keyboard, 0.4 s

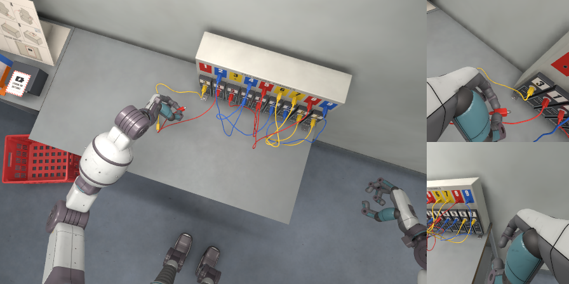R 496 1023 -25, -57 80 17, 38 7 92, 13, tips 24 35 133, 26 82 135, 9 55 93. L -137 1102 291, 71 70 -5, 44 -50 -74, 0, tips 24 -42 133, 28 -69 136, 9 -56 79. Base. Camera 1286, -1 99 15, 100 1 0

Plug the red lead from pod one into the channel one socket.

L> d21 r20 w15 k5 q15 l2 x1
